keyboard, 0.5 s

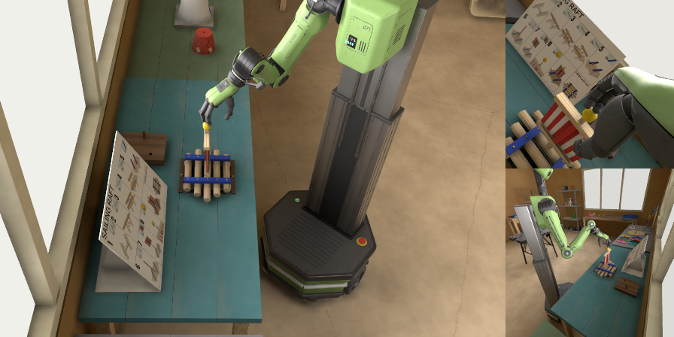R -12 1208 1369, -4 100 -2, -90 -4 -43, 50, tips 15 15 124, 24 79 126, 6 80 126, -10 40 66. Base. Camera 1482, 6 72 69, 100 -8 0

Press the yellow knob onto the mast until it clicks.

> r10 x3 middle -1 -1 -1
